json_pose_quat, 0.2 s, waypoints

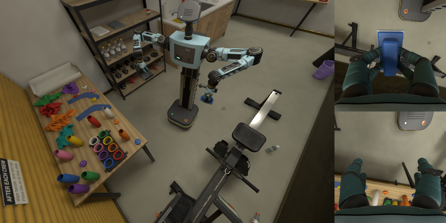R 327 -327 1094, 0 0 -100, 0 100 0, 112, tips 19 -66 131, 19 66 131, -19 66 131, -19 -66 131. L 330 338 1093, -1 0 -100, -100 -10 1, 23, tips 19 20 130, 19 -20 131, -19 -20 131, -19 19 131. Base. Camera 1027 426 1869, -45 -33 -83, -52 85 -5
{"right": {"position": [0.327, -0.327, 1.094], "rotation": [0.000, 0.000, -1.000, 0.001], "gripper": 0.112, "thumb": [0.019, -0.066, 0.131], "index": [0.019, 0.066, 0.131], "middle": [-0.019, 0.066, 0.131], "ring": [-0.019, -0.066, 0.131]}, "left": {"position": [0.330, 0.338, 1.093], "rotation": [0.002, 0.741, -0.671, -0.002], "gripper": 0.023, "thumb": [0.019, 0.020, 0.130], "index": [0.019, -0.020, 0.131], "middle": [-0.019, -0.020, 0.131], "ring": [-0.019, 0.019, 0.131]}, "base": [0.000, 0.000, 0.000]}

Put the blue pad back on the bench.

{"right": {"position": [0.329, -0.327, 1.093]}, "left": {"position": [0.332, 0.338, 1.092], "rotation": [0.001, 0.746, -0.665, -0.003], "gripper": 0.008, "thumb": [0.019, -0.007, 0.118], "index": [0.018, 0.021, 0.106], "middle": [-0.019, 0.022, 0.103], "ring": [-0.019, -0.023, 0.100]}, "base": [0.037, -0.024, -0.066]}
